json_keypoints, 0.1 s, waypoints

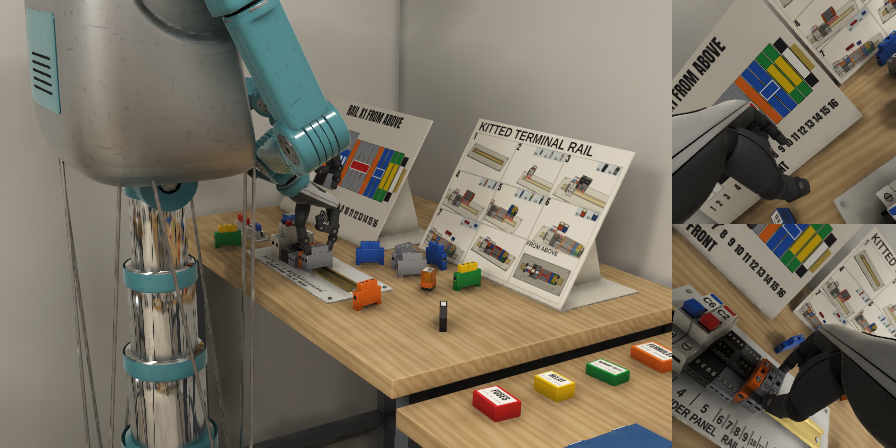R 327 22 877, 1 -1 -100, 100 0 1, 20, tips 15 22 124, 15 69 125, 7 44 63. L 427 199 947, 0 1 -100, -100 0 0, 35, tips 15 -13 125, 15 -81 126, 6 -44 74. Base. Camera -498 -1468 1402, 48 83 -27, 87 -50 0
{"right": {"points": [326.8, 23.7, 996.8, 307.7, 22.5, 876.7, 347.2, 22.3, 876.9], "thumb": [15.4, 22.0, 124.1], "index": [15.4, 68.7, 125.2], "middle": [6.6, 44.3, 63.3]}, "left": {"points": [427.4, 197.9, 1067.4, 399.9, 198.6, 947.4, 454.7, 198.6, 947.4], "thumb": [14.8, -12.7, 124.8], "index": [14.8, -81.2, 125.5], "middle": [6.4, -43.9, 74.2]}, "base": [0.0, 0.0, 0.000]}

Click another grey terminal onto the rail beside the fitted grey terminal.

{"right": {"points": [324.8, 21.1, 986.9, 312.8, 21.1, 866.9, 337.7, 20.9, 867.0], "thumb": [17.5, 44.2, 118.2], "index": [18.7, 46.9, 118.3], "middle": [6.6, 44.3, 63.2]}, "left": {"points": [427.6, 198.2, 1067.1, 400.5, 198.7, 947.2, 454.4, 198.8, 947.1], "thumb": [14.8, -12.8, 124.8], "index": [14.9, -81.3, 125.5], "middle": [6.4, -43.9, 74.3]}, "base": [0.0, -0.2, 0.000]}
